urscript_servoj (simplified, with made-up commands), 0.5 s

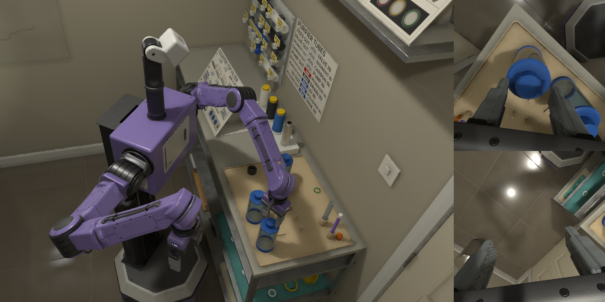R joints 169 78 43 108 -1 -156 95, 380 -409 400, 0 0 -100, 0 100 0, 94. L joints 125 -15 35 63 -1 -77 133, 550 -46 194, 0 0 -100, -94 35 0, 56. Torso joints 825. Base. Camera 644 -883 1366, -23 66 -72, 91 40 7
right: servoj([2.9526, 1.3671, 0.7498, 1.8792, -0.0127, -2.7168, 1.6591])
right: rq_move(0)
left: servoj([2.1877, -0.2615, 0.6034, 1.1049, -0.0099, -1.3401, 2.3274])
left: rq_move(104)
set_torso([0.825])
set_base([0.000, 0.000, 0.0000])

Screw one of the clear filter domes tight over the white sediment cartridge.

right: servoj([2.9537, 1.3674, 0.7489, 1.8789, -0.0115, -2.7181, 1.6599])
left: servoj([2.1474, -0.2719, 0.5829, 1.1060, -0.0370, -1.2854, 2.3091])
